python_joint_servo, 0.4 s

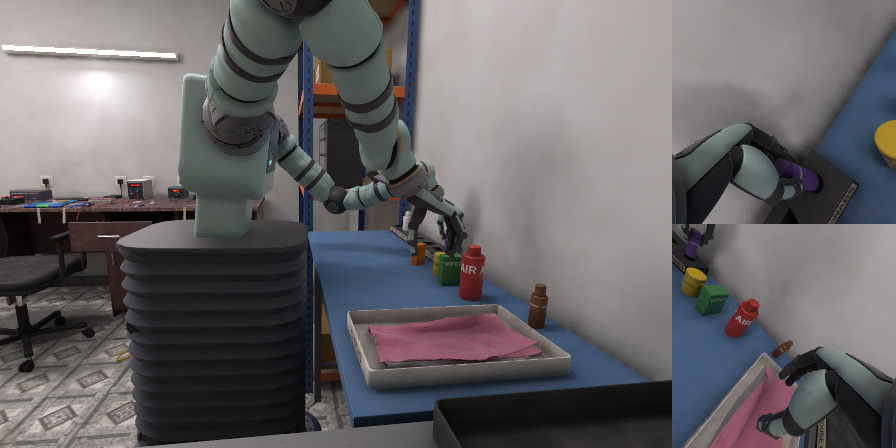R joints 110 95 -126 141 52 -58 107, 402 -289 151, 0 0 -100, 100 1 0, 49, tips 12 9 104, 18 70 105, 4 70 105. L joints 47 16 -23 87 45 -98 56, 597 95 86, 0 1 -100, -99 15 0, 16, tips 13 -22 104, 18 -51 105, 4 -51 106. Torso joints 241. Base. Camera 187 -861 308, 8 98 -19, 100 -8 1
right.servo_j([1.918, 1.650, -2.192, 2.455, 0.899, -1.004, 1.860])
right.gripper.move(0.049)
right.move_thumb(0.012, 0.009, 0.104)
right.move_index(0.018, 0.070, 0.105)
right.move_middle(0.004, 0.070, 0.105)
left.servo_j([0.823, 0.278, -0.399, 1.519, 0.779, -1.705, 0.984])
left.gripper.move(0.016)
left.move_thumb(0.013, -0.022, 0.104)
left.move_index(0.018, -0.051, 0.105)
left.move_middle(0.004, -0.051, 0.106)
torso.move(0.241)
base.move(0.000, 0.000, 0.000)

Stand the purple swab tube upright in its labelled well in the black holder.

left.servo_j([0.816, 0.280, -0.403, 1.515, 0.771, -1.690, 0.979])
left.gripper.move(0.002)
left.move_thumb(0.014, -0.034, 0.102)
left.move_index(0.017, -0.044, 0.103)
left.move_middle(0.004, -0.048, 0.104)
